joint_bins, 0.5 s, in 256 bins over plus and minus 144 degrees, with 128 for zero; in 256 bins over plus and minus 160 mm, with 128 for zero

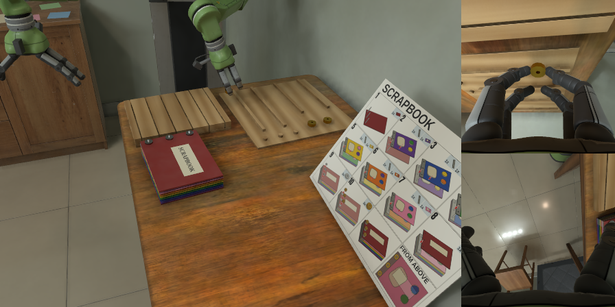R joints 12 0 76 29 49 -133 -57, 548 -299 198, 0 0 -100, -7 100 0, 126, tips 18 -100 127, 18 103 129, -18 101 129, -18 -103 128. L joints -22 -60 75 75 30 -129 83, 280 189 69, -9 33 -94, -96 -28 0, 21, tips 18 18 146, 18 -19 147, -18 -13 145, -18 13 145. Torso joints 738. Base. Camera 1448 226 654, -81 -3 -59, -4 100 0

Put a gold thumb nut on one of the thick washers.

128 128 128 128 128 128 128 255 128 128 128 128 128 128 128 128 128 128 128 128 123 148 126 114 127 126 118 11 128 127 127 128 129 126 128 129 127 128 127 127 128 128 128 128
